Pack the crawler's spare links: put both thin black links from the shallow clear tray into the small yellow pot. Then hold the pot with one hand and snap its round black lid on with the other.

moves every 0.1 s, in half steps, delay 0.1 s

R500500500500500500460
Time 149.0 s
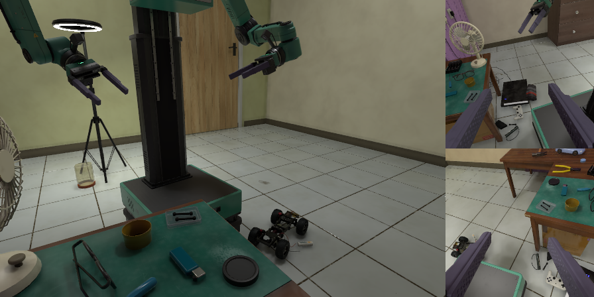C517 R421517429575556465444525421080e370416425 L510504463417537459458505591080e527458550

R500508492496500505460
R501522475492498512460 L499498502
R502546451487496523463
R503566421483494537500
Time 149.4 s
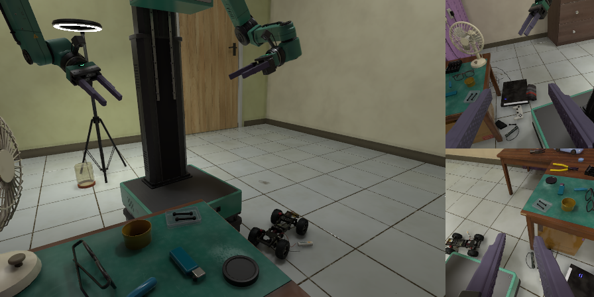C517 R422522423570561462443516419010e370418425 L510504463417537459458505591080e527458550

R507572406483492543500
R510566403486492542500
R515554406491492537500
R520542412496490534500
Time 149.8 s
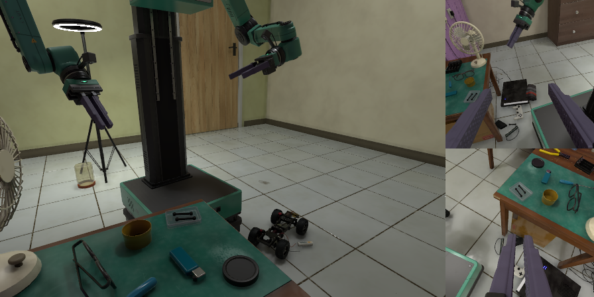C517 R424537403553574459447491415010e371424426 L510504463417537459458505591080e527458550

R528528419501488532500
R535518423504486528500
R538508436506486523500
R537498453506486514500e523514480
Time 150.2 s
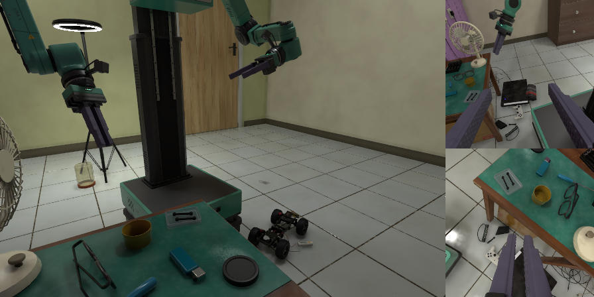C517 R432541386541584465459483410010e374430425 L510504463417537459458505591080e527458550

R537492461505486510500e524506476
R542484458508484509500
R556474458513480506500
R571456458513474504500
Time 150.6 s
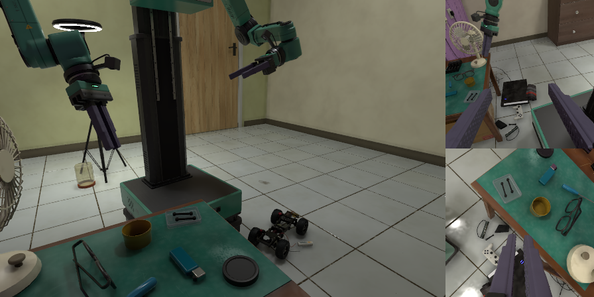C517 R442538377539589476472487405010e379433421 L510504463417537459458505591080e527458550

R580440461513468500500
R587424467512466493500
R589410474514462489500
R578410484510464488500
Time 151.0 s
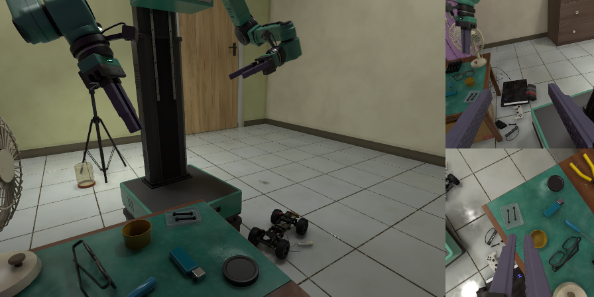C517 R460523370546589495496496400010e387436416 L510504463417537459458505591080e527458550

R557428492507472490500
R532454497505484491500
R515480500
R501494502500498500500
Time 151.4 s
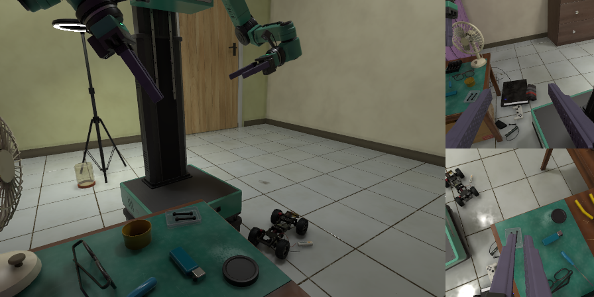C517 R469513368551586505510500401010e391437414 L510504463417537459458505591080e527458550

hold
R499500502500500500500
hold
hold
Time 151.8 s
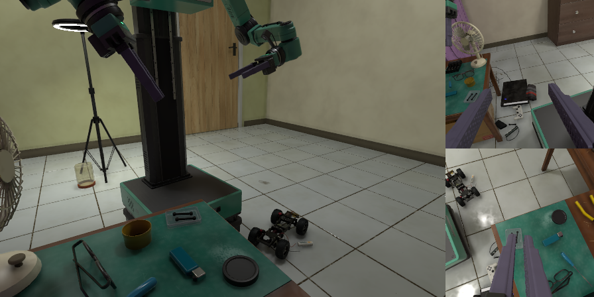C517 R469513368551586505511500401010e391437414 L510504463417537459458505591080e527458550

L499502502
R499506502e500510500 L499508502e501510498
R499518502e500520500 L499518502e500520500
R499528502e500532500 L500528500e500532500
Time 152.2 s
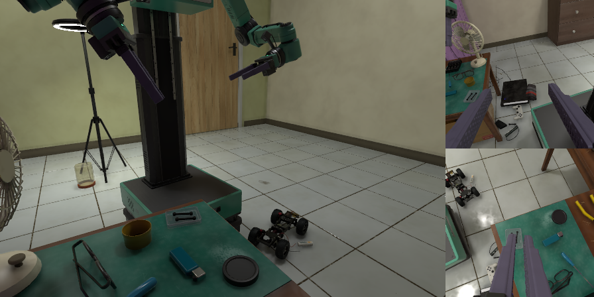C517 R469515368551586505511500401010e391439414 L510506463417537459458505591080e527460550

R500536500e500540500 L500536500e500540500
R499546502e502546501 L499544502e501544498
R499552502e504548501 L499554502e499546496
R499550502e504548501 L499552502e499546496
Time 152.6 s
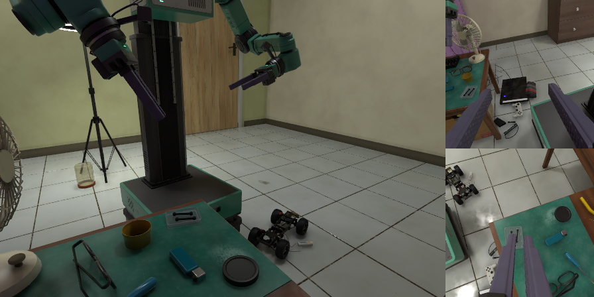C517 R469525368551586505511500401010e391448414 L510516463417537459458505591080e527469549

R499544502e502546501 L499544502e501544498
R499540502e500542500 L499540502e500542500
R499540502e500542500 L499542502e500542500
R500540500e502544501 L499542502e501544498
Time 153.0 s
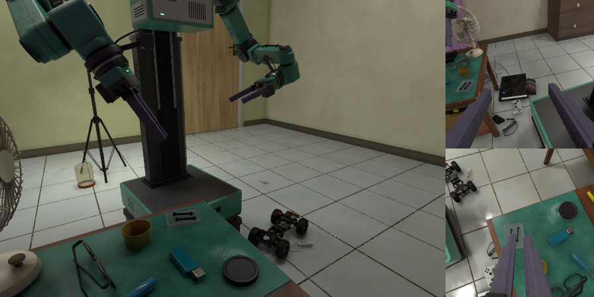C517 R469534368551586505511500401010e392458414 L510526463417537459458505591080e526479549

R500540500e500542500 L500540500e500542500
R499540502e500542500 L500540500e500542500
R499540502e500542500 L499542502e500542500
R499538502e500542500 L499540502e500542500
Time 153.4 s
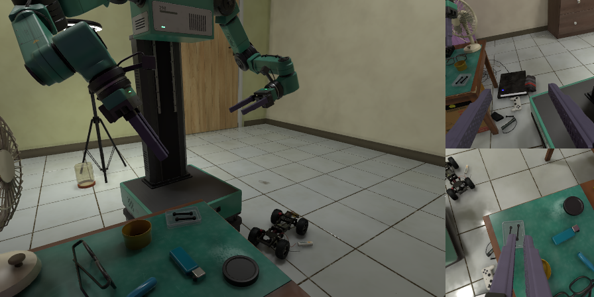C517 R469544368551586505511500401010e392467414 L510535463417537459458505591080e527488549

R500538500e500542500 L499538502e500542500
R499540502e500542500 L499540502e500542500
R499540502e500542500 L499540502e500542500
R499540502e500542500 L500542500e501542498
